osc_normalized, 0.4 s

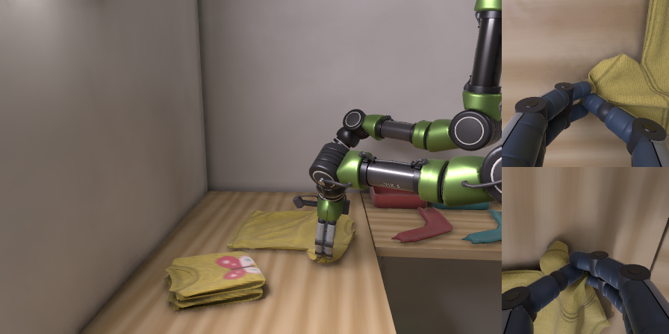R 463 -376 51, 0 -1 -100, -93 -36 0, 0, tips 0 -10 142, 12 -6 142, -12 2 147. L 433 11 31, 10 0 -99, 0 -100 0, 0, tips 0 6 145, 12 -3 147, -12 -3 146. Base. Camera 283 991 467, 31 -92 -23, -95 -31 -3

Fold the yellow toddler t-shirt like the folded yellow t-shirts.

[-0.007, -0.002, -0.098, 0.004, 0.002, -0.005, 1.00, 0.000, 0.000, 0.000, 0.000, 0.000, 0.000, 0.000, 0.000, 0.000, -0.004, 0.023, -0.024, 0.000, 0.000, 0.000, 1.00, 0.000, 0.000, 0.000, 0.000, 0.000, 0.000, 0.000, 0.000, 0.000, 0.000, 0.000, 0.000]
